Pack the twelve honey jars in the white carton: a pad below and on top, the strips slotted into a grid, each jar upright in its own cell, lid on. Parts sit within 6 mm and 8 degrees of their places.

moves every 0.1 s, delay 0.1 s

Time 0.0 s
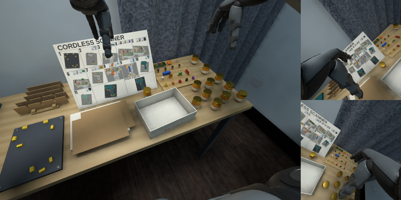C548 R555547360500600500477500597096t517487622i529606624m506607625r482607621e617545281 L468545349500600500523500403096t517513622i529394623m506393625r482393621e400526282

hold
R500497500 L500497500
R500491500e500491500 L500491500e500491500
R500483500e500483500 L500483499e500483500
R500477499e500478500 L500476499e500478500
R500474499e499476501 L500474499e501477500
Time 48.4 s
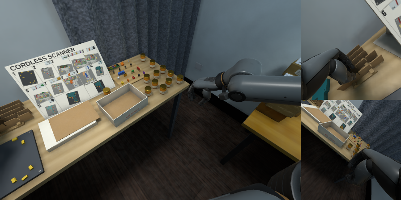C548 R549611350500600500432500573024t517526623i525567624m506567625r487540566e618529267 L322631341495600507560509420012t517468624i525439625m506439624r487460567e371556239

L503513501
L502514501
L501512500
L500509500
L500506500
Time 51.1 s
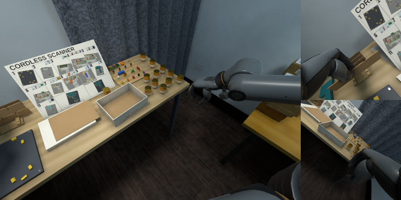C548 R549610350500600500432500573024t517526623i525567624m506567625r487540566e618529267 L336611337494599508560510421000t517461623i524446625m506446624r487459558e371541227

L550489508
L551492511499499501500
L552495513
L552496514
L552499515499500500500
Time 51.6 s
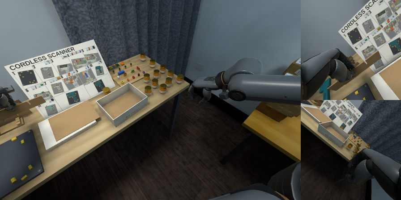C548 R549610350500600500432500573024t517526623i525567624m506567625r487540566e618529267 L361606341492599507561510422000t517461623i524446625m506446624r487458556e371541229

L551500516
L550502517499499501500e503516531
L550503518e506517534
L551503519e508518536
L550504519499500501500e512519539
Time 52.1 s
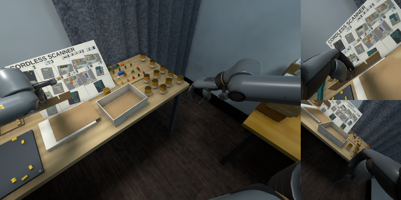C548 R549611350500600500432500574024t517526623i525567624m506567625r487540566e618529267 L392607351492600506562509422000t517461623i524446625m506446624r487458556e373553248

L549505519e515519539
L549506519e518518538
L549506520500499501500e523515541
L549506521e526513540
L548508521e529512538
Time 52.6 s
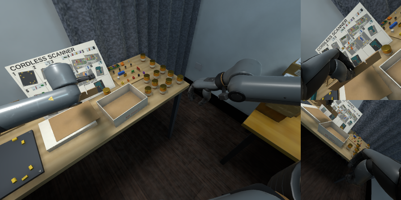C548 R549611350500600500432500573024t517526623i525567624m506567625r487540566e618529267 L417610360490599504563509423000t517461623i524446625m506446624r487458556e382560265

L547509521500500501500
L547510522
L546510523499499501500
L542512523e541507529
L537514522e537503523
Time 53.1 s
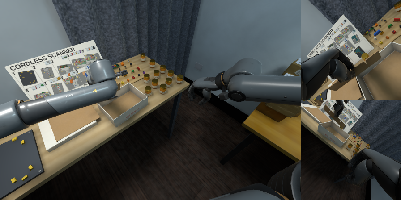C548 R549611350500600500432500573024t517526623i525567624m506567625r487540566e618529267 L445616373489599502564509424000t517461623i524446625m506446624r487458556e405567288

L526512517
L515509511501500500500
L505505505
hold
hold
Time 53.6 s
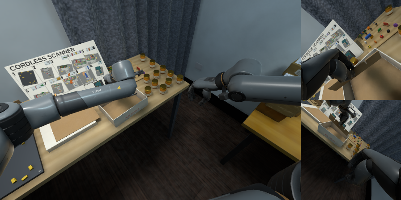C548 R549611350500600500432500573024t517526623i525567624m506567625r487540566e618529267 L455621380488599502564509424000t517461623i524446625m506446624r487458556e414569293

hold
L502500501501499499500
L504501502501499498500
L505501502501499498500
L505502502501499498500
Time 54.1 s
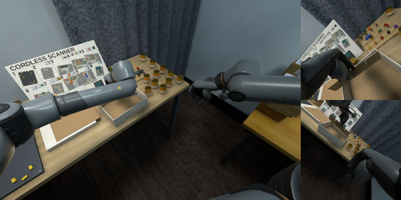C548 R549611350500600500432500573024t517526623i525567624m506567625r487540566e618529267 L456621381490599503565509425000t517461623i524446625m506446624r487458556e415569293

L503503501
L501504500
L500504500
L499505500
L500504501
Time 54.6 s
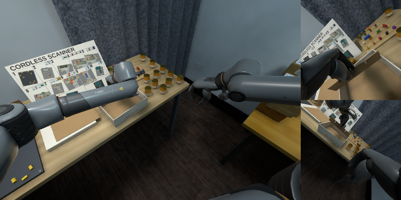C548 R549611350500600500432500573024t517526623i525567624m506567625r487540566e618529267 L458623381492600504566508425000t517461623i524446625m506446624r487458556e416570293

L502503501
L502502502
L502503502501500500500
L501504501501500499500
L500505499501500499500
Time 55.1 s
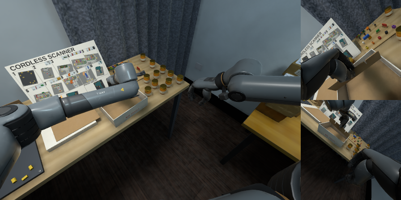C548 R549611350500600500432500573024t517526623i525567624m506567625r487540566e618529267 L458625382492600504566509425000t517461623i524446625m506446624r487458556e417571293

L499506499502500498500
L498507499502500498500
L498507499502500498500
L499507499
L500504499i499509496m500505498r500499500
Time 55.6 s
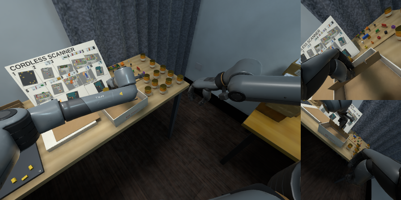C548 R549611350500600500432500573024t517526623i525567624m506567625r487540566e618529267 L458629382495600507566509426000t517461623i524446625m506446624r487458556e416574291

hold
hold
L500500500
L500501500
L500506500t501488496i499508497m500504498
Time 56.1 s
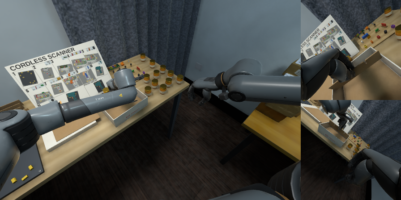C548 R549611350500600500432500573024t517526623i525567624m506567625r487540566e618529267 L458630382495600508566509426000t517461623i524446624m506446624r486457556e416574291

L500513500t501489496i499507497
L499519501500499500500t501490497
L499522501t502491497i499506498m500503499e506506500
L500517500
L501509500
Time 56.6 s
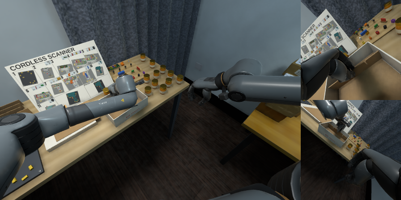C548 R549611350500600500432500573024t517526623i525567624m506567625r487540566e618529267 L458639382495600507567509426000t517461623i524446625m506446625r486457556e418577291

L500504500t501491497
hold
hold
hold
L499500500500498500500t501492498
L499501500
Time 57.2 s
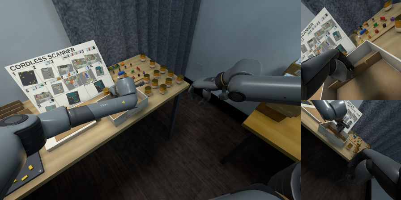C548 R549611350500600500432500573024t517526623i525567624m506567625r487540566e618529267 L458640382495600507568509427000t516461623i524446625m506446625r486457556e419578291

L500501500500498500500
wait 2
Lt501494498i500504499m500502499
Lt500498499i500501499m500501499
Lt500501500i500499500m500499500
Lt500501500i500499500m500499500
Lt500502500i500498500m500498500
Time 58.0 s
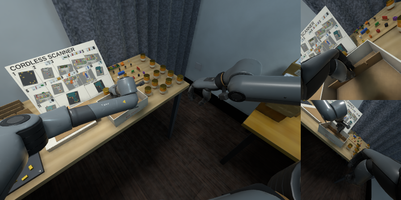C548 R549611350500600500432500573024t517526623i525567624m506567625r487540566e618529267 L458640382495600507569509428002t516463624i524445625m506444625r486457556e419578291

Lt500503500i500498500m500497500
Lt500505500i501494500m500495500r500501502
Lr500501505
Lr500501505
Lt501501500r500501505
Lr500501505
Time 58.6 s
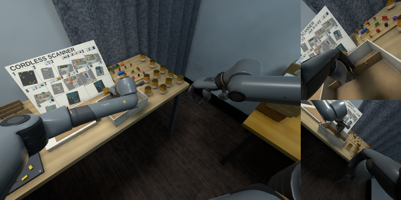C548 R549611350500600500432500573024t517526623i525567624m506567625r487540566e618529267 L458641382495600507569509428012t516468624i525439625m506439625r487458560e419578291

Lr500501504
Lr500501503
hold
hold
L500499499t500505500i500495500m500495500
L501499498
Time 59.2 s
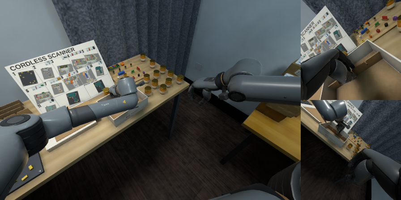C548 R549611350500600500432500573024t517526623i525567624m506567625r487540566e618529267 L458640382495600507569509428014t517469624i525438625m506438625r487460566e419578291

hold
hold
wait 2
L500499500
L500497500
L500494500
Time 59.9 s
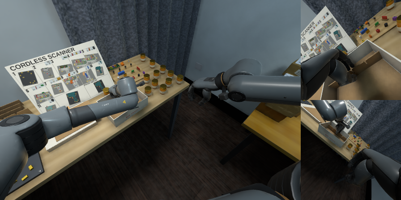C548 R549611350500600500432500573024t517526623i525567624m506567625r487540566e618529267 L458640381495600507569509428022t517472623i525434625m506434625r487460566e419578291

L500491500
L500488500
L500487500
L500484500
L500480500
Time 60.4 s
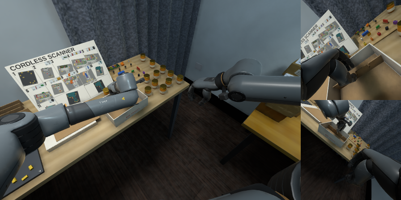C548 R549611350500600500432500573024t517526623i525567624m506567625r487540566e618529267 L458633382495600507569509428022t517472623i525434625m506434625r487460566e418576292

L497476498e493487503
L492473496
L480478492499501500500
L466487486
L455495482
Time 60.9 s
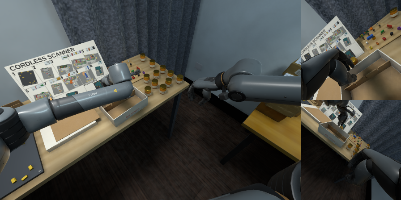C548 R549611350500600500432500573024t517526623i525567624m506567625r487540566e618529267 L449621378495600507568509427022t517472624i525434625m506434625r487460566e407570288

L450498480500501500500e459494472
L449500478500502500500e460491469
L449499477
L449499478499501500500
L449500479499501500500
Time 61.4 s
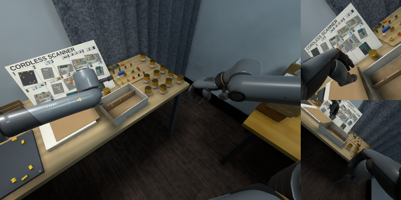C548 R549611350500600500432500573024t517526623i525567624m506567625r487540566e618529267 L421621367494600507566509426022t517472624i525434625m506434625r487460566e386567271

L449500479500501500500e474485464
L449500479500501500500
L448500479
L448500480500501500500
L448500482
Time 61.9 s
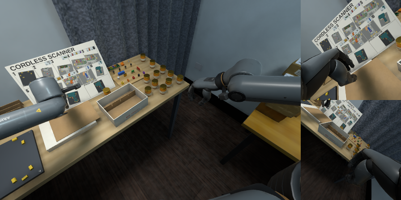C548 R549611350500600500432500573024t517526623i525567624m506567625r487540566e618529267 L393621356494600508565510424022t517472624i525434625m506434625r487460566e375559251

L447501482500501500500
L447501484500501500500
L447502485500501500500e496483477
L446503487500501500500
L446503489500501500500
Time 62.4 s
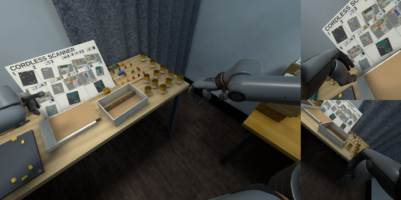C548 R549611350500600500432500573024t517526623i525567624m506567625r487540566e618529267 L364621347494600508563510423022t517472624i525434625m506434625r487460566e371551237

L446504491500501500500
L445505493500501500500
L446507496500502500500
L447508498
L449508502500501500500
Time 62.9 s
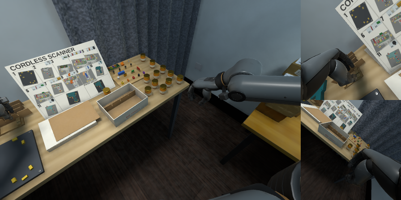C548 R549611350500600500432500573024t517526623i525567624m506567625r487540566e618529267 L334625344495600508561509421022t517472624i525434625m506434625r487460566e371552237

L453508506e504510524
L465507507500501501500
R500500500 L479504506
L491502503
hold
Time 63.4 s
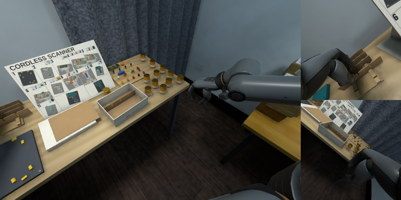C548 R549611350500600500432500573024t517526623i525567624m506567625r487540566e618529267 L317628347495600508560509420022t517472624i525434625m506434625r487460566e373556246

hold
hold
L501505500t500497500i500504500m500503500
L501509501501500500500i500502499m500502499
L501514502t501487497i499507498m500506498r500500499
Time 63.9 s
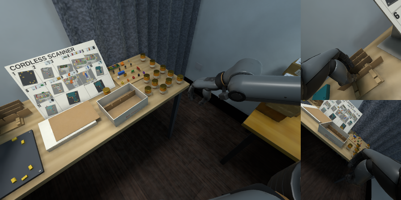C548 R549611350500600500432500573024t517526623i525567624m506567625r487540566e618529267 L317630347494600508560510420018t517471624i525436625m506436625r487460566e373557247

L501516502t500497500i500503500m500503500r500500501
L501517500t501492498i500504499m500504499r500500499
L501514500t499503501i500498501m500500501r500500501
L501510500t500498500i500501500m500502500r500499500
L500507500t501491497i500505499m500505498r500500498
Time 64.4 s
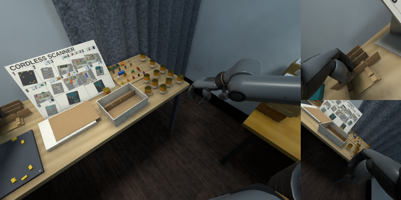C548 R549611350500600500432500573024t517526623i525567624m506567625r487540566e618529267 L318638347495599509560510420009t517465623i525439624m506440624r487460566e374562249

Lt500503501i500500501m500499500r500500501
L500501500i500498501r500500501
Lt499508502m500496502
hold
Lt500498500i500504500m500502500
